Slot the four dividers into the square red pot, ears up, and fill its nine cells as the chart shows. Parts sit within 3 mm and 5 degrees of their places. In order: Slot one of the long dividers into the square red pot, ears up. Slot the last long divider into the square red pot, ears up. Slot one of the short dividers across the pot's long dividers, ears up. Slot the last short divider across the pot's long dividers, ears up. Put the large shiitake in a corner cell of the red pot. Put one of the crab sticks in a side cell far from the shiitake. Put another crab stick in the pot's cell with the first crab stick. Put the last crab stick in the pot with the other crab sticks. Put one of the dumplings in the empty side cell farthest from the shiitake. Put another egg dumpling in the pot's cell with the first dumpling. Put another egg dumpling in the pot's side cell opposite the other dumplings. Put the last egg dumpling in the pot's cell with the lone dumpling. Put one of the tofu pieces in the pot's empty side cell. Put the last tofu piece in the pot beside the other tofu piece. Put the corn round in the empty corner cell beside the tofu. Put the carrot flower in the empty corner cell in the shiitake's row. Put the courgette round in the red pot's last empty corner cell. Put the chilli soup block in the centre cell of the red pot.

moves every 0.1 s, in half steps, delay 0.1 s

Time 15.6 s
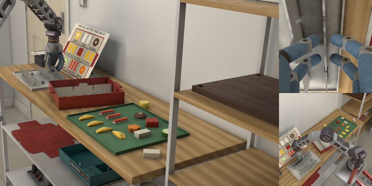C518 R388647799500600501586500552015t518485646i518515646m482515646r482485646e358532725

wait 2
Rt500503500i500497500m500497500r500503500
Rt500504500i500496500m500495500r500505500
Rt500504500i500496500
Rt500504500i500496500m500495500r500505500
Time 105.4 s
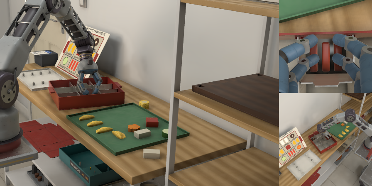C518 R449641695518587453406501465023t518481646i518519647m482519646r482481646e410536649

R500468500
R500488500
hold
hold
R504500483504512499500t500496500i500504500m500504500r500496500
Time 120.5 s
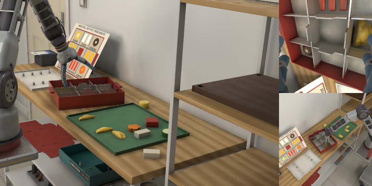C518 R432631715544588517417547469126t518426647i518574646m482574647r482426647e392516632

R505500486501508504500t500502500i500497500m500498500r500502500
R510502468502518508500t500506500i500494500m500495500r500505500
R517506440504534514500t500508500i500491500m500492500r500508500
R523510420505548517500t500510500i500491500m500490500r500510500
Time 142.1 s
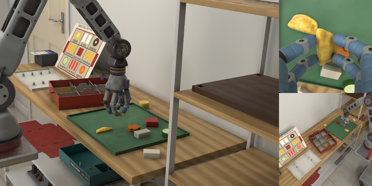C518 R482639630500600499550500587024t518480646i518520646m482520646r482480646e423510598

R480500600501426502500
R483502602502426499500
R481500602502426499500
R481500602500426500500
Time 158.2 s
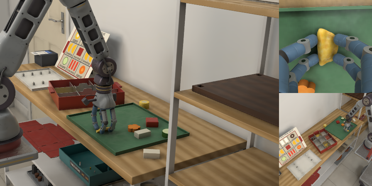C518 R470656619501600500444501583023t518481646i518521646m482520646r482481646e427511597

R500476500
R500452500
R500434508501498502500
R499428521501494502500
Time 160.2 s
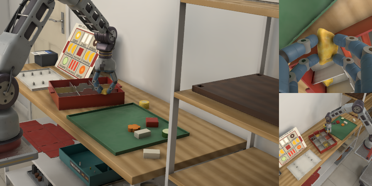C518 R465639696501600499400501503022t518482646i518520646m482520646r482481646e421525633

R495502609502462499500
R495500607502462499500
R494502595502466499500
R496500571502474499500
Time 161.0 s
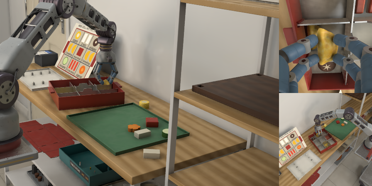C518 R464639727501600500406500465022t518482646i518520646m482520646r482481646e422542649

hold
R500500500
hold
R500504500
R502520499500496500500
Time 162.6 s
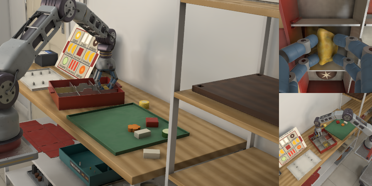C518 R464648727501600501407501462023t518481647i518521646m482520646r482481647e423545651

Rt500499500i500501500m500501500r500499500
Rt500496500i500503500m500503500r500497500
Rr500497500
Ri500501500r500497500
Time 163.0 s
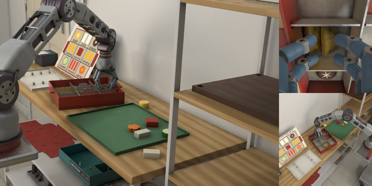C518 R464648727501600501407501462028t518479647i518522646m482522646r482479646e423545651

R500498500
R500482500
R500466500
R500460500
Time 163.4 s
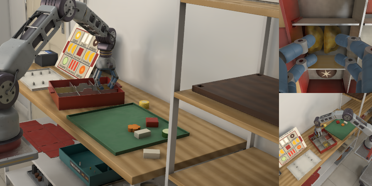C518 R464644727501600501407501462030t518477647i518523646m482523646r482477647e423544650

R500466500
R500478500
hold
hold
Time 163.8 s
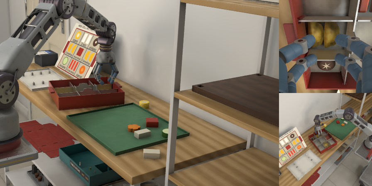C518 R464640727501600501407501462030t518477647i518523646m482523646r482477647e422542649

hold
Rt500496500i500504500m500503500r500497500
Rt500493500i500507500m500507500r500493500
Rt500490500i500510500m500510500r500490500
Rt500490500i500511500m500511500r500489500
Rt500489500i500511500m500511500r500489500
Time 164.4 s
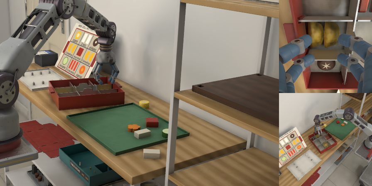C518 R464640727501600501407501462043t518470647i518529646m482529646r482471647e422542649

Rt500489500i500512500m500511500r500488500
Rt500489500i500512500m500512500r500488500
Rt500489500i500512500m500512500r500488500
Rt500489500i500511500m500512500r500489500
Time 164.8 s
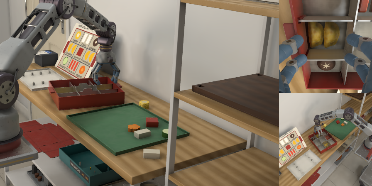C518 R464640727501600501407501462071t518456647i518543646m482543646r482457647e422542649

Rt500489500i500511500m500511500r500489500
Rt500489500i500511500m500511500r500489500
Rt500489500i500512500m500511500r500488500
Rt500490500i500512500m500511500r500488500
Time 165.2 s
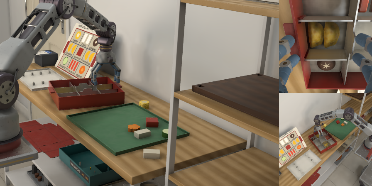C518 R464640727501600501407501462103t518440647i518559647m482559647r482441647e422542649

Rt500490500i500511500m500511500r500489500
Rt500492500i500509500m500509500r500491500
R491494496496502509500
R480488493492502518500m500502500
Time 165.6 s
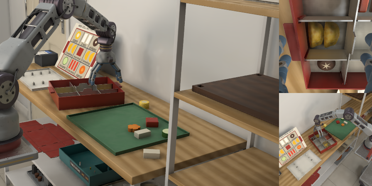C518 R464640727501600501407501462126t518428647i518572647m482572647r482428647e422542649

R473486491492504525500
R471486491490504525500
R472486489490506525500
R472486489491506527500
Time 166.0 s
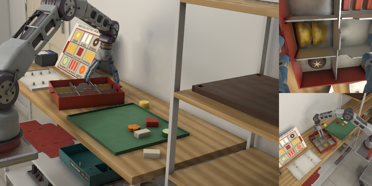C518 R459637725486599495407486465126t518426647i518574647m482574647r482426647e424544650

R472484489491506527500
R473492491489504528500
R478512493491504521500
R486536495495502514500
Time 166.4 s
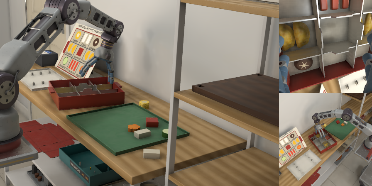C518 R452634723466594489411465471126t518426647i518574647m482574647r482426647e428549651

R491552496
R498554499
R498544501
R498530499
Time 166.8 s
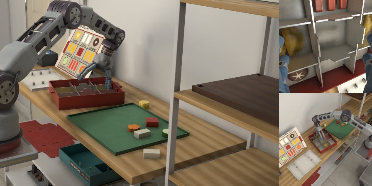C518 R450644722463592488413461472126t518426647i518574647m482574647r482426647e429554653

R493514498500498500500
R491506496500496500500
R491502496500494500500
R493500496500494500500
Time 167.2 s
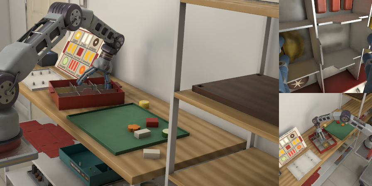C518 R449647722463592487413461470126t518426647i518574647m482574647r482426647e428553654

R496500499500496500500
hold
hold
hold
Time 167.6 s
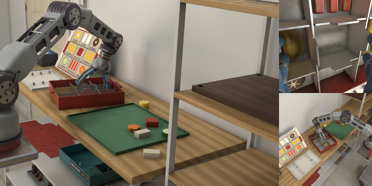C518 R448647721463592486414461468126t518426647i518574647m482574647r482425647e428553654

R499500498500498500500
R497500497500496500500
R497500497500496500500
R498498499
R502488501
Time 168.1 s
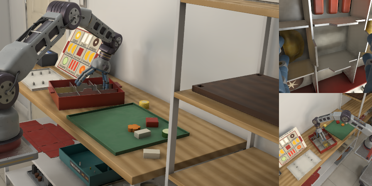C518 R448647721464592485414461466126t518426647i518574647m482574647r482425647e427553654

R502476501
R504454501
R502440499
R500442500
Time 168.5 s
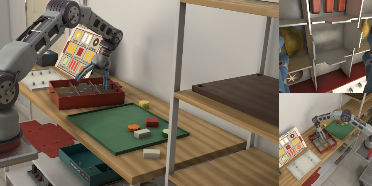C518 R448639721464592486414461466126t518426647i518574647m482574647r482425647e427550652

R500456500
R500476500
hold
hold
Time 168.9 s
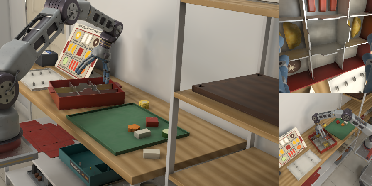C518 R448633721464592485414461466126t518426647i518574647m482574647r482425647e426548651

hold
R504500491499504498500t500503500i500496500m500497500r500504500
R512502476498508499500t500507500i500493500m500493500r500508500
R524502450495516497500t500509500i500490500m500491500r500510500
R535504429490522494500t500510499i500490499m500490499r500510499
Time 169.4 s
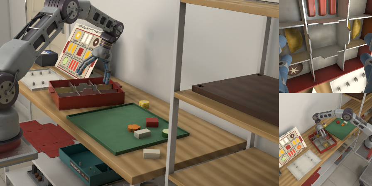C518 R451633716464592486412461472117t518433647i518567647m482567647r482434647e427545648

R544502408488528493500t500509499i500490499m500490499r500510499
R550504398488532493500t500507500i500490500m500490500r500510500
R554504391488534493500t500506500i500490500m500490500r500510500
R554504391487534491500t500506500i500489500m500489500r500510500
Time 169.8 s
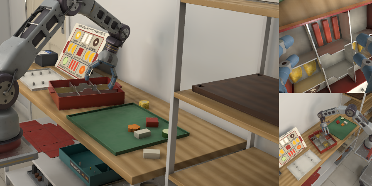C518 R460634696465593486407464494094t518444647i518554647m482554646r482447647e430535637

R553506393485532491500t500507500i500489500m500488500r500511500
R553504393485532491500t500507500i500489500m500488500r500511500
R553504393485534491500t500508500i500489500m500489500r500512500
R553504393485534491500t500508500i500488500m500489500r500512500
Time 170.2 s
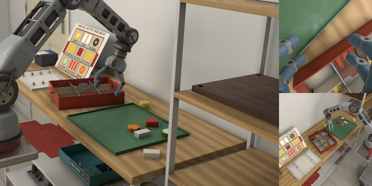C518 R471635675467593485407470520071t518453647i518540647m482540646r482460647e434528626

R553504393485534491500t500508500i500488500m500489500r500512500
R553506393485534491500t500508500i500489500m500489500r500511500
R553504393487534491500t500509500i500495500m500495500r500505500
R553506395487532491500t500510500i500496500m500496500r500504500
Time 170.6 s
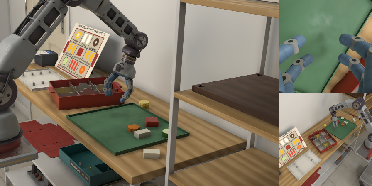C518 R482636653469594484413479544048t518464647i518528647m482528646r482472647e438525615

R553504395485532491500t500511500
R553504393485532491500t500507499i500487497m500487497r500513497
R553504393485534491500t500501500i500499500m500499500r500501500
R553504393485534491500t500501500r500498500
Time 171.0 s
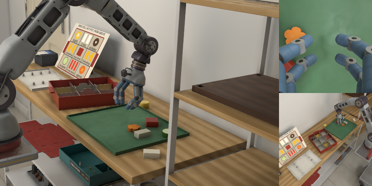C518 R493637631471594483425488565031t518473646i518520645m482521645r482480646e443524605

R552506396486534493500
R549504401488530493500
R538504424490524494500
R526502450492516494500
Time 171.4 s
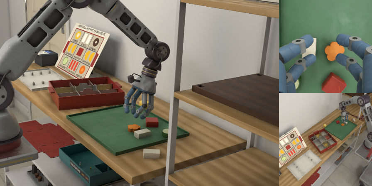C518 R502638612471594482440497580035t518474646i518525647m482525646r482475646e447525597

R517502469495510497500
R511500479498506499500
hold
R501500498
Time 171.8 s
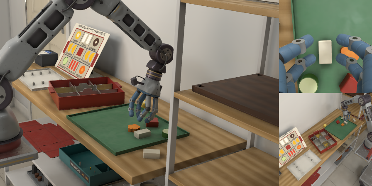C518 R505638607471594481444500583035t518474646i518525647m482526646r482475646e449525595

hold
hold
R500518500
R500536500499500498500
R501546502
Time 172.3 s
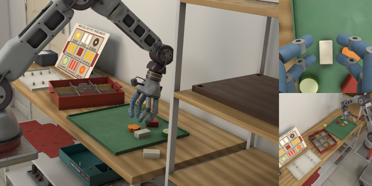C518 R505641607471594481444500583035t518474646i518525647m482526646r482475646e450526595

R501542502
R500538500
R500532500
R500524500
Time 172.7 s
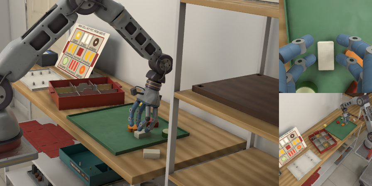C518 R505649607472594481444500583035t518474646i518525647m482526646r482475646e453530596

R500522500
R500514500
R500506500
R500500500
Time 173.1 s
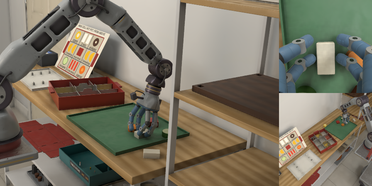C518 R505652607472594481444500583035t518474646i518525647m482526646r482475646e455531597

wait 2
Rt500503500i500497500m500497500r500503500
Rt500504500i500496500m500495500r500505500
R500500500500498500500t500504500i500496500r500504500
Ri500496499m500497499r500503499
Ri500496499m500496499r500504499
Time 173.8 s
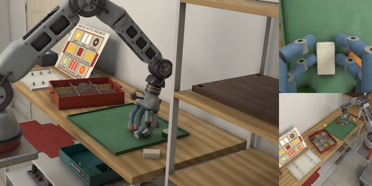C518 R505652607472594481444500583027t518478646i518521646m482523647r482477647e454531597

hold
Rt500501499r500504499
R500498500
R500488500
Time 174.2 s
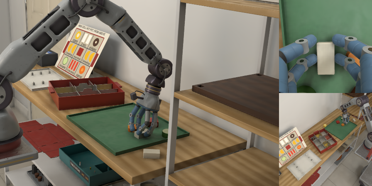C518 R505652607472594481444500583023t518479646i518518646m482522646r482478646e454531597

R498474501
R498448501
R496428507
R484428533500492500500m500497499
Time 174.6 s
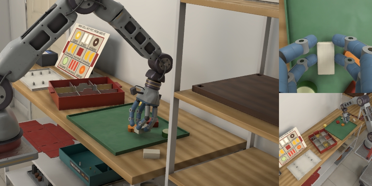C518 R505645607472594481444500583023t518480645i518518646m482522646r482478646e452529596

R469448564498480501500
R455472588498472501500
R449488600501470502500
R445500605501470502500
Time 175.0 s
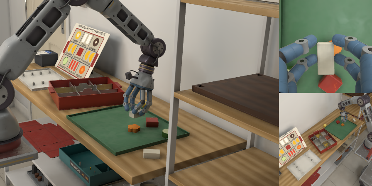C518 R497635623476594476431501572023t518480645i518518646m482522646r482478646e442523603

R445500607500470500500
R445500607500468500500
R447500607502468499500
R445502607502468501500
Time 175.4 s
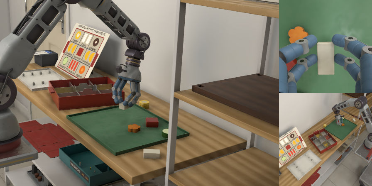C518 R487635642481594471418501557023t518480645i518518646m482522646r482478646e437523612

R445500605501470502500
R445500605500470500500
R447498605500470500500
R447500607502468499500
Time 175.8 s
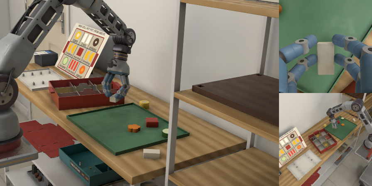C518 R475635666488594467407501536023t518480645i518518646m482522646r482478646e429526627

R447502607501468502500
R445500605500468500500
R445500605500470500500
R445500605502470499500
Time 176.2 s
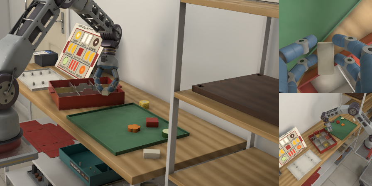C518 R465636685495594465401501517023t518480645i518518646m482522646r482478646e424530636

R445500605502468501500
R445500605501468502500
R447500607500468500500
R447502607500470500500
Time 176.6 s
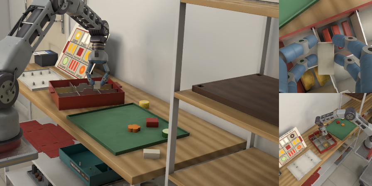C518 R453635709503594465400500492023t518480645i518518646m482522646r482479646e416540651

R446500603502470499500
R447502600502470499500
R451500591502472499500
R464502567500480500500
